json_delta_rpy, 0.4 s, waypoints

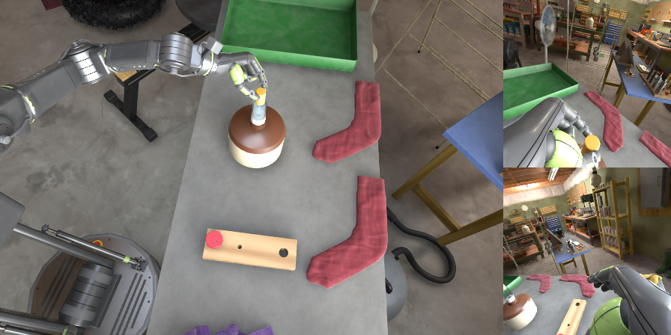R 424 -24 397, -2 79 -62, 98 12 13, 96, tips 15 -12 123, 21 106 124, 4 106 125, -13 107 122, -28 104 102. L 493 561 268, 70 -22 -68, -30 -95 1, 10, tips 15 -28 124, 15 -62 125, 7 -45 62, -10 -43 56, -22 -42 51. Base. Camera 591 38 935, -8 43 -90, 96 27 4

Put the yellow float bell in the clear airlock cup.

{"right": {"position": {"x": -0.1, "y": 0.2, "z": 0.0}}, "left": {"position": {"x": -0.4, "y": 0.6, "z": -23.8}, "grip": 0.00, "thumb": {"thumb_x": 1.0, "thumb_y": -13.9, "thumb_z": -3.7}, "index": {"index_x": 2.0, "index_y": 12.8, "index_z": -4.0}, "middle": {"middle_x": -0.1, "middle_y": 0.8, "middle_z": 0.8}, "ring": {"ring_x": -0.3, "ring_y": 0.5, "ring_z": 0.1}, "little": {"little_x": 0.5, "little_y": 0.3, "little_z": 0.4}}, "base": {"forward": 0.1, "left": 0.0, "turn_left": 0.0}}
